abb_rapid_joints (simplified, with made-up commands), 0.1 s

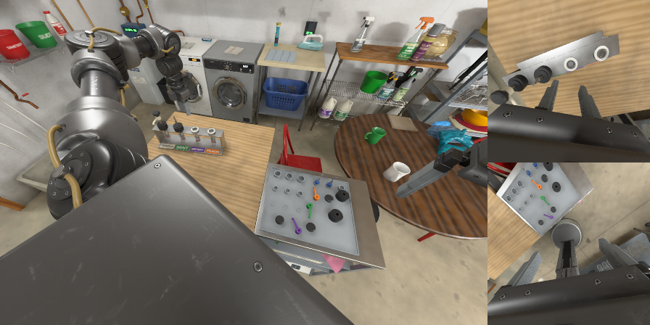R joints 158 15 -126 126 -40 45 -159, 367 -123 1359, 0 0 -100, 0 -100 0, 110. L joints 111 73 -122 63 -82 10 -101, 421 709 1114, 0 1 -100, 0 -100 -1, 39. Torso joints 904. Base. Head 42 53. Camera 106 50 1591, 45 40 -80, 66 -75 0
T_ROB_R: MoveAbsJ [157.5,15.0,-125.5,125.6,-39.6,45.2,-159.3], v10, fine, tool0;
T_ROB_R: g_MoveTo 110.0;
T_ROB_L: MoveAbsJ [111.0,72.8,-121.6,62.8,-82.2,10.3,-100.7], v10, fine, tool0;
T_ROB_L: g_MoveTo 38.9;
Set_torso [903.7];
Set_base [0.0,0.0,0.0];
Set_head [41.6,52.9];

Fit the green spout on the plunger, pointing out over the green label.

T_ROB_R: MoveAbsJ [157.5,15.0,-125.6,125.6,-39.6,45.2,-159.4], v10, fine, tool0;
T_ROB_L: MoveAbsJ [112.9,71.2,-122.4,71.3,-82.4,10.2,-89.0], v400, fine, tool0;
